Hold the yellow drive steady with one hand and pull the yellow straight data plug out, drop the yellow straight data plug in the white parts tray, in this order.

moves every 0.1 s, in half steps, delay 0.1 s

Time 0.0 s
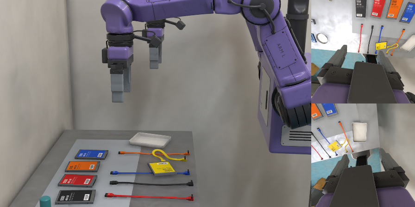C516 R498578631500600500512500599094e579517651 L475579527500600500512500599094e559519522

hold
R500504494500492500500 L502506502500504502500
R502512486500482500500 L506516508500512504500
R505530466500458500500 L511536520502526506500
R508550442500434500500 L519558535504544510500
R508570418500410500500 L529580547506558514500
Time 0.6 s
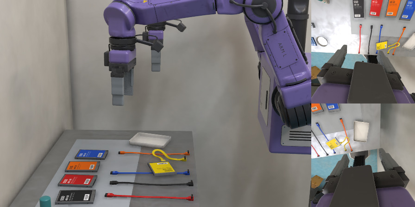C516 R498582627500600500493500600094e578518652 L477583530497600501524500597094e561518521

R511586400500396500500 L536600557506568516500
R511596392500388500500 L544610563508572516500
R513604388498386500500 L548616565510574516500
R513608390498384500500 L554616565514576514500
R513612392498384500500 L558616564516576514500
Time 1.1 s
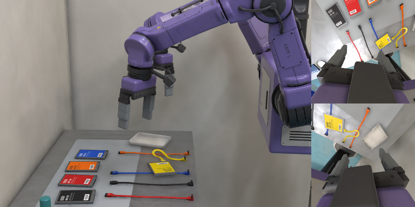C516 R500601606501600501425500567094e567523650 L485605542489599510567500574094e565518514

R511616398498386502500e422556482 L564614560516574512500
R511620406498390502500 L569610556516570510500
R508618422498402502500 L571598550516562508500
R508608442498416500500 L567584540514554506500
R505586462498436500500 L557564528512540504500
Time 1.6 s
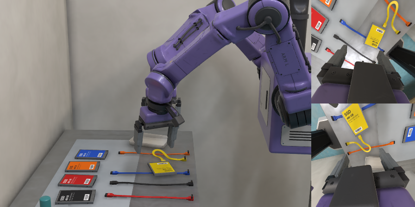C516 R502625588500600500400500499094e552535645 L499627553490596526594500534094e560523503

R503562478500456500500 L544544517508528502500
R502538490500474502500 L528524509504516500500
L514510504
L506504502
hold
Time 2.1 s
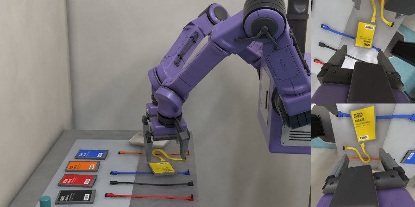C516 R503633585500600500402500478094e548540644 L504633555493595530598500522094e558525499

hold
hold
R500510500500500500460 L500510504500500500492
R500522500500500500460 L500522508
R500536500500500500460 L498536512
R500546500500502500468 L496546516500502500500
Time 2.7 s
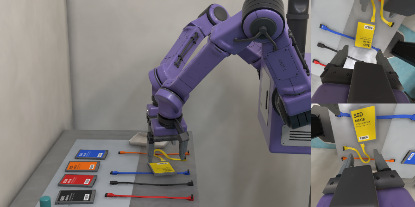C516 R503635585500600500402500478040e548541644 L505635556493595530598500522086e555526501

R500550500 L496548516
R500548500 L498546514
R500542500 L498536512
R502534500 L498526508
R500526500498500500500 L500516506
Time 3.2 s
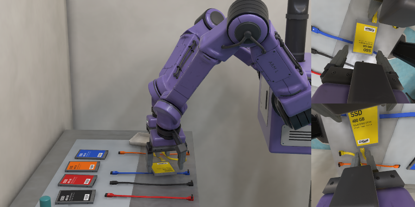C516 R503645585500600500402500479022e545545641 L504644559494595530598500521086e548529505

R500518500 L500510504500500500460
R500512500 L500504502500500500460
R500506500500500500500 L500502500500500500460
L500502500500500500490
L500502500500500500490
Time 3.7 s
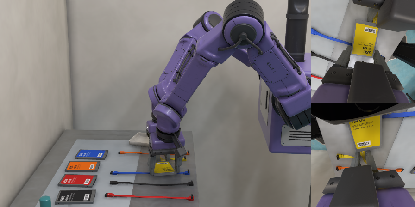C516 R503648585500600500402500479022e544546641 L504646560494595530598500521069e547530505

L500502500500500500490
R500500500500500500478
hold
hold
hold
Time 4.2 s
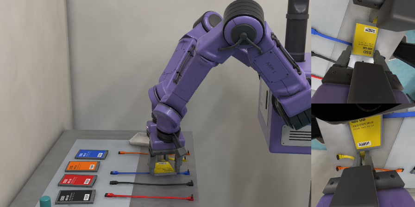C516 R503648585500600500402500479013e544546641 L504646560493595530598500521069e547530505

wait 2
R498500504
R498500510
R496500518e498502518
R495500526
R493502532
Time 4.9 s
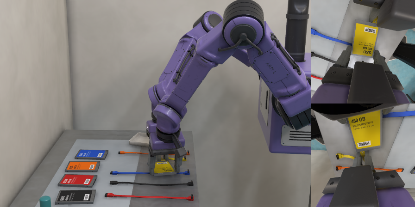C516 R503648586500600499402500479013e544546643 L504646560493595531598500521069e547530505

R493502536
R495500526
R495496520
R498488512
R498476506
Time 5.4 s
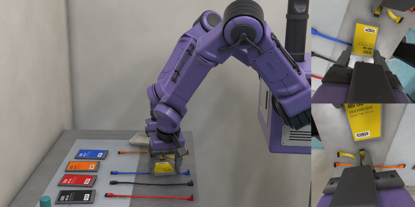C516 R501648591500600500402500479013e544545646 L504646560493595530598500521069e547530505

R500452502
R500430500 L500500500500500500517
R500406500
R500392500 L502498498
R500386502 L502484496
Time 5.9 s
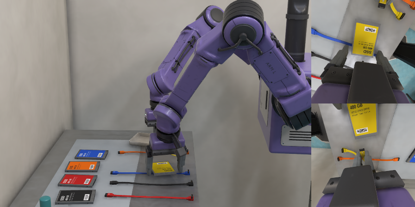C516 R501635592500600500402500479013e549539649 L504646560494595530598500521086e547530505

R500388502 L504464490
R500408500e524476515 L505436480
R500432500 L505412472500500500508
R500462500 L507410470
L507422474
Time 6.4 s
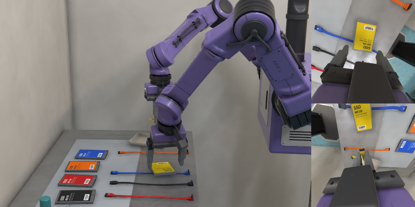C516 R501616592500600500402500479013e554534652 L504635556493595530598500521094e557526499

R500494500 L504448484
hold
hold
hold
hold
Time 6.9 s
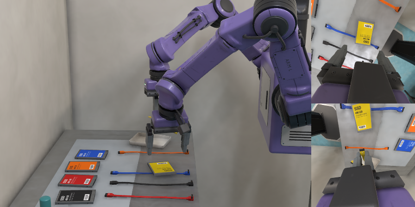C516 R501615592500600500402500479013e554533652 L505627554493595530598500521094e562524496

hold
hold
hold
hold
hold
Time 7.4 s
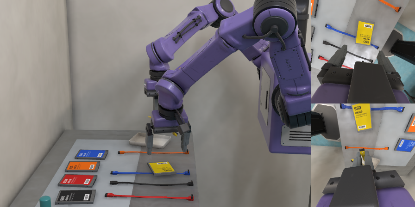C516 R501615592500600500402500479013e554533652 L505627554494595530598500521094e562524496

hold
hold
hold
hold
hold
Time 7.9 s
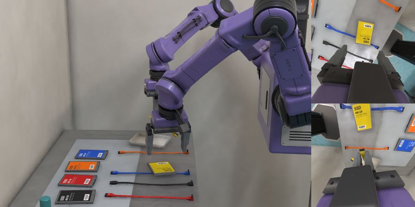C516 R501615592500600500402500479013e554533652 L505627554494595530598500521094e562524496

hold
hold
hold
hold
hold
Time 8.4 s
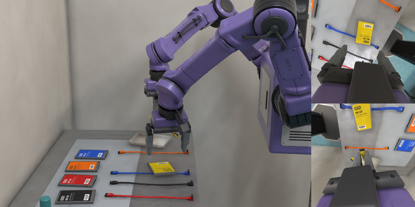C516 R501615592500600500402500479013e554533652 L505627554494595530598500521094e562524496

R496498516500498500500
R491498538500496500500
R482496574500492500500
R473494605500490500500
R468498629500486500500
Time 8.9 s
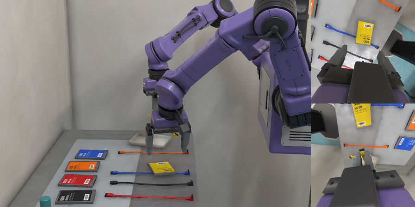C516 R499615599500600500403500476013e555534659 L505627553494595530598500521094e562524496

R466510637500486500500
R471544619500486498500
R477582593502486498500e484544560
R484614560502486500500e471554539
R491628532502488500500
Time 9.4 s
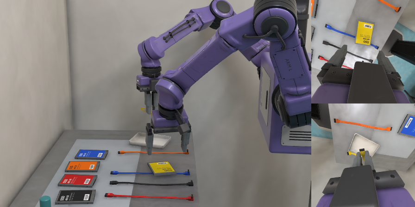C516 R493622623501600500406501467013e554540673 L505627554493595530598500521094e562524496

R498622514500492502500
R500606504
R502578500500498502500
R502552500
R500528498
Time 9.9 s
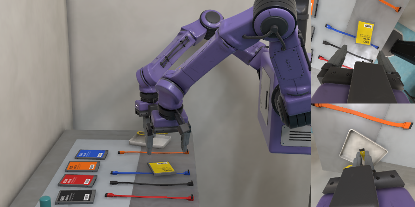C516 R493644626501600500407500462013e548548673 L505627554493595530598500521094e562524496

hold
hold
hold
hold
hold
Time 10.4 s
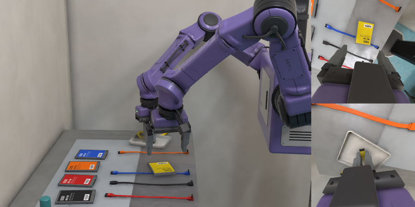C516 R493646626500600500407500462013e548549672 L505627554494595530598500521094e562524496

hold
R502498500500500500515
hold
hold
R500500500
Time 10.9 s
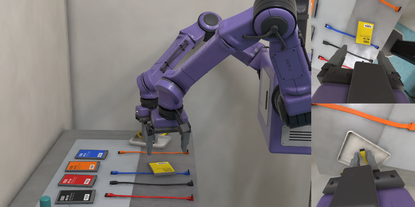C516 R493646626500600500407500462028e548549673 L505627554494595530598500521094e562524496

R500494500
R500484500
R500462500
R500436500
R500414500e528468511
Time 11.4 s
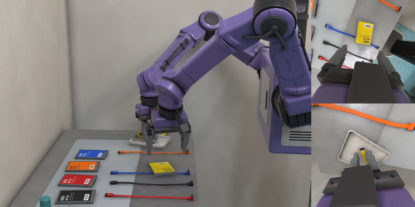C516 R493643626500600500407500462028e549546673 L505627554494595530598500521094e562524496

R500400500e530466511
R500402500500500500540
R500414500500500500540
R500438500500500500540
R500464500500500498526
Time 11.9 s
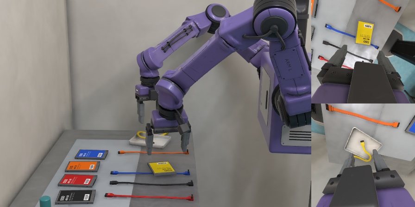C516 R493624626500600500407500462068e555540674 L505627554494595530598500521094e562524496

hold
L500500500
hold
hold
hold
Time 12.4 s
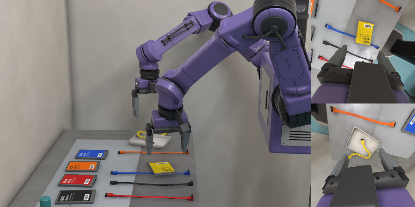C516 R493621626501600500407500462094e555539674 L505627554494595530598500521094e562524496

hold
hold
hold
hold
hold
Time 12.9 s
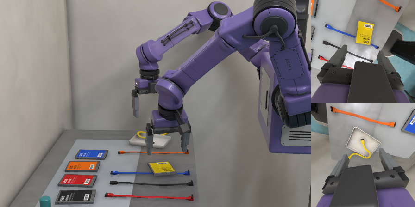C516 R493621626501600500407500462094e555540674 L505627554494595530598500521094e562524496

hold
hold
hold
hold
hold
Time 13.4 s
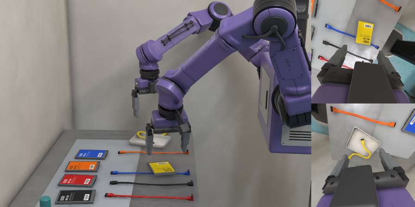C516 R493621626501600500407500462094e555540674 L505627554494595530598500521094e562524496

done
